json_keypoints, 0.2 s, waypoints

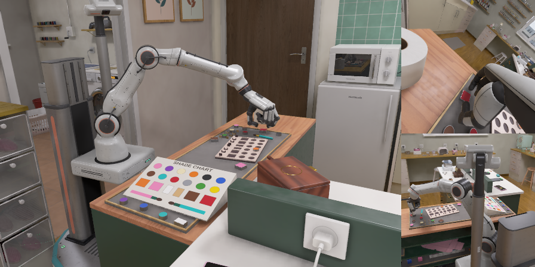R 692 374 29, 0 0 -100, 100 8 0, 22, tips 24 36 154, 24 97 156, 8 61 105, -14 57 94, -30 55 85. Base. Camera 1099 -1121 535, -42 85 -33, 90 43 -4
{"arm": {"points": [691.9, 373.7, 149.1, 671.3, 372.0, 29.1, 712.7, 375.2, 29.1], "thumb": [24.2, 36.4, 154.5], "index": [23.7, 97.2, 156.2], "middle": [8.4, 61.4, 105.4], "ring": [-13.7, 57.3, 93.7], "little": [-30.4, 55.2, 84.6]}, "base": [0.0, 0.0, 0.000]}

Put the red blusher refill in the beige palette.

{"arm": {"points": [692.8, 372.9, 143.9, 672.3, 371.6, 23.9, 713.6, 374.6, 23.9], "thumb": [24.3, 36.5, 154.5], "index": [23.4, 97.0, 156.1], "middle": [8.3, 61.5, 105.6], "ring": [-13.7, 57.6, 92.9], "little": [-29.8, 55.4, 84.0]}}
